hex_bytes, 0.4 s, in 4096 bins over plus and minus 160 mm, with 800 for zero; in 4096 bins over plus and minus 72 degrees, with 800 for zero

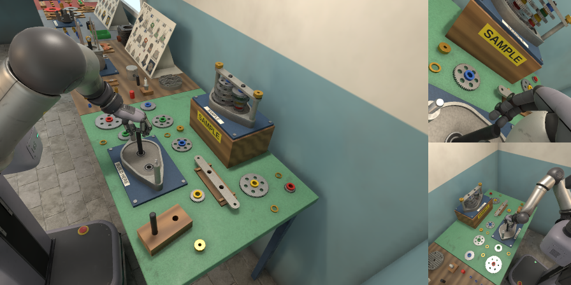R -192 510 589, 1 100 1, 99 -1 14, 26, tips 13 20 104, 20 59 106, 6 59 106, -8 34 54. Base. Camera 636, 7 67 74, 99 -10 0

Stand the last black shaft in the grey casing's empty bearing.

7FB80377B800800800AA9800800800800800800800800800800800800800800800
